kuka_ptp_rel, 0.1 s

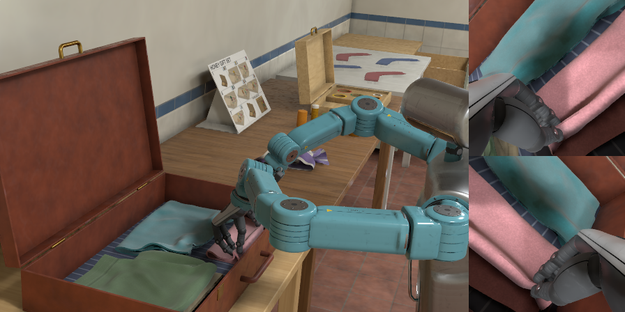R joints 120 20 -113 83 -93 64 -116, 616 -86 37, -27 0 -96, 96 3 -27, 0, tips 15 35 126, 22 51 126, 6 49 124. L joints 105 25 -90 85 71 -80 62, 615 104 35, -28 -1 -96, -96 -2 28, 0, tips 16 -35 125, 22 -50 125, 7 -51 125. Torso joints 161. Base. Camera 64 1562 830, 34 -88 -33, -92 -38 6

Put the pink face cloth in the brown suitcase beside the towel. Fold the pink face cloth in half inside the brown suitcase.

R: PTP_REL {A1 0.07, A2 0.04, A3 -0.03, A4 0.39, A5 -0.12, A6 0.03, A7 0.37}
R: GRIP(19.7)
R: SET_thumb({thumb_x 0.0, thumb_y -7.5, thumb_z 0.8})
R: SET_index({index_x 0.0, index_y 6.2, index_z 1.3})
R: SET_middle({middle_x 0.7, middle_y 1.3, middle_z -0.2})
L: PTP_REL {A1 -0.03, A2 0.26, A3 0.01, A4 0.49, A5 -0.05, A6 -0.07, A7 0.22}
L: GRIP(20.6)
L: SET_thumb({thumb_x 0.0, thumb_y 6.7, thumb_z 0.8})
L: SET_index({index_x 0.2, index_y -6.3, index_z 0.3})
L: SET_middle({middle_x -0.7, middle_y -2.3, middle_z 0.8})
